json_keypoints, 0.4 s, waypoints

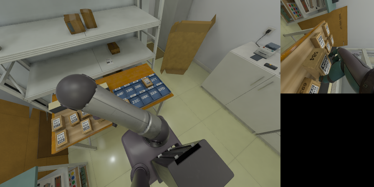R 414 270 894, 62 -2 -79, 3 100 1, 51, tips 16 2 125, 15 92 126, 7 45 62, -10 43 56, -22 42 51. Base. Camera 4 122 1619, 49 -27 -83, -47 -88 0
{"arm": {"points": [339.3, 271.5, 988.2, 412.4, 234.0, 893.7, 414.6, 305.3, 894.1], "thumb": [15.7, 2.0, 124.8], "index": [15.1, 91.6, 125.8], "middle": [6.6, 45.2, 62.3], "ring": [-9.9, 43.0, 55.7], "little": [-21.9, 41.7, 51.1]}, "base": [0.0, 0.0, 0.000]}

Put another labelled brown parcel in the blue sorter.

{"arm": {"points": [342.5, 104.7, 988.1, 416.0, 75.5, 893.7, 417.2, 131.5, 893.9], "thumb": [15.2, 17.8, 124.9], "index": [16.0, 77.1, 126.4], "middle": [6.6, 44.4, 62.8], "ring": [-10.0, 43.3, 55.6], "little": [-21.5, 41.8, 51.0]}}
